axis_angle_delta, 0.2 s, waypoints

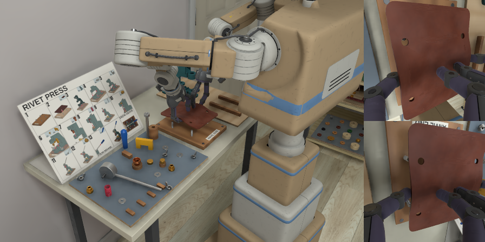R 375 78 95, -8 41 -91, -15 90 42, 35, tips 0 -27 146, 0 25 147. L 360 166 97, 7 -42 -90, 15 -89 43, 36, tips 0 27 146, 0 -26 146. Base. Camera -478 982 853, 60 -57 -56, -69 -72 0

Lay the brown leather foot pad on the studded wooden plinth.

right position: 0.1 0.5 -0.5; rotation: 0.66 -0.71 -0.25 0.4; gripper: 3.5; thumb: 0.0 0.1 0.0; index: 0.0 0.0 0.0
left position: 0.0 0.4 -0.5; rotation: 0.83 0.45 -0.32 0.2; gripper: 3.5; thumb: 0.0 0.0 0.0; index: 0.0 0.1 0.0
